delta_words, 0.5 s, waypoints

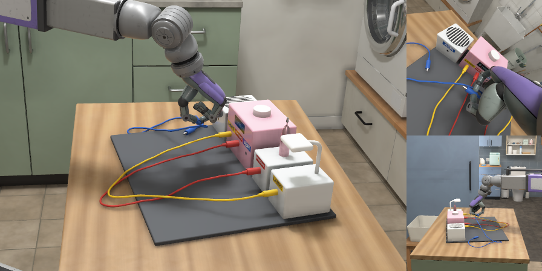R 10 576 1212, -22 97 -7, 94 23 24, 0, tips 18 37 104, 21 57 103, 7 32 70, -8 28 64, -17 31 56. Base. Camera 675, 2 44 90, 100 -4 0

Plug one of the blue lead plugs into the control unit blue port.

R right 3 down 6 near 20 cw 34t503512492i500490494m500500500r500500498l501500501 B500500500
